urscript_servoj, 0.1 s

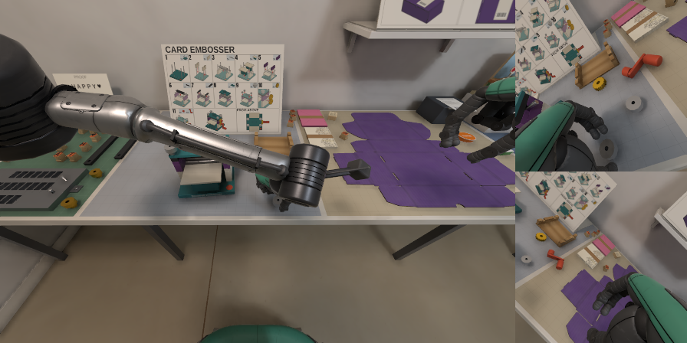R joints 109 99 -64 129 -84 79 -160, 421 -338 213, 0 0 -100, 98 20 0, 24, tips 15 27 125, 23 66 126, 6 67 126, -10 41 66, -21 39 59. L joints 118 13 -105 115 63 -89 115, 448 -54 33, -1 0 -100, -98 -18 1, 40, tips 15 -19 124, 23 -74 125, 6 -75 125, -10 -40 66, -22 -39 60. Torso joints 150. Base. Head 0 32. Camera 198 0 388, 69 0 -72, 0 -100 0
servoj([1.9095, 1.7328, -1.1227, 2.2486, -1.4620, 1.3846, -2.7841]) # right
rq_move(191) # right
set_thumb([0.015, 0.027, 0.125]) # right
set_index([0.023, 0.066, 0.126]) # right
set_middle([0.006, 0.067, 0.126]) # right
set_ring([-0.010, 0.041, 0.066]) # right
set_little([-0.021, 0.039, 0.059]) # right
servoj([2.0558, 0.2260, -1.8292, 2.0095, 1.0986, -1.5459, 2.0118]) # left
rq_move(147) # left
set_thumb([0.015, -0.019, 0.124]) # left
set_index([0.023, -0.074, 0.125]) # left
set_middle([0.006, -0.075, 0.125]) # left
set_ring([-0.010, -0.040, 0.066]) # left
set_little([-0.022, -0.039, 0.060]) # left
set_torso([0.150])
set_base([0.000, 0.000, 0.0000])
set_head([-0.0014, 0.5528])

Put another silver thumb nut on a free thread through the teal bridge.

rq_move(190) # right
servoj([2.0385, 0.2187, -1.8458, 2.0041, 1.0801, -1.5417, 2.0298]) # left
rq_move(148) # left
set_little([-0.021, -0.039, 0.059]) # left
set_base([0.000, 0.000, 0.0001])
set_head([0.0007, 0.5529])
